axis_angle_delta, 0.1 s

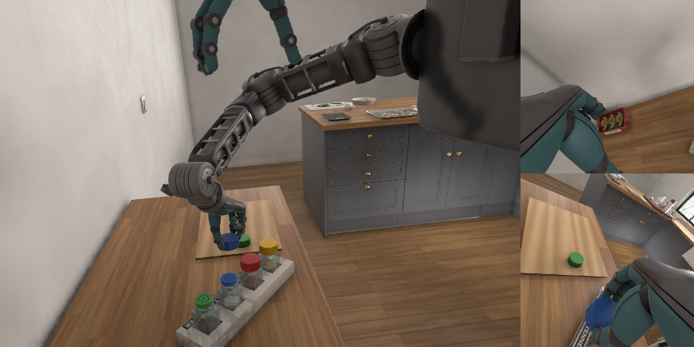R 409 -369 151, 0 0 -100, -85 -53 0, 39, tips 15 21 124, 24 75 125, 6 74 125, -10 42 56. L 455 -59 573, 0 0 -100, -100 0 0, 96, tips 15 12 123, 21 -106 124, 4 -106 125, -13 -107 122. Base. Camera 639 349 591, -39 -85 -35, -90 43 -6

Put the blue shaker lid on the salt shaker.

right position: 1.9 4.3 -0.5; rotation: 0.00 0.00 1.00 16.5; gripper: 2.4; thumb: 0.3 3.3 -1.1; index: -0.2 -2.0 -0.5; middle: -0.1 -1.6 -0.6; ring: 0.0 -0.1 0.0
left position: 0.0 0.0 0.0
base: 0.0 0.0 0.0
